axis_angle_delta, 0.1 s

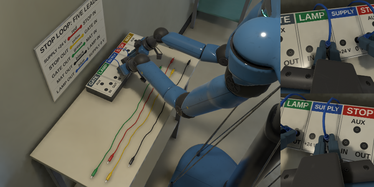R 643 -172 75, 64 23 -73, 34 -94 0, 11. L 644 -73 75, 64 -23 -74, -34 -94 0, 11. Base. Camera 99 776 1156, 28 -55 -79, -89 -46 1

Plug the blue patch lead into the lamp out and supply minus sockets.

right position: 0.0 0.0 -0.6; rotation: -0.21 0.97 0.13 0.2; gripper: 0.0
left position: 0.0 0.0 -0.6; rotation: 0.27 0.93 -0.26 0.2; gripper: 0.0
base: 0.0 0.0 0.0
